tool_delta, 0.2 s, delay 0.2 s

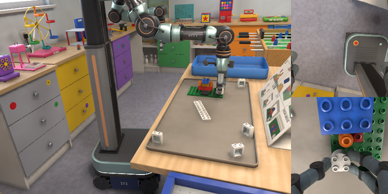R 309 417 955, 0 100 0, 36 0 93, 22, tips 0 -20 145, 12 20 146, -12 19 146. L 92 360 1597, 0 100 0, -13 0 -99, 126, tips 0 75 145, 12 -74 147, -12 -74 147. Base. Camera 1222, -3 42 91, 100 6 0

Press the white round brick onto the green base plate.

R502500508498499498485t500523490i500482493m500481493 L500500500 B500500500
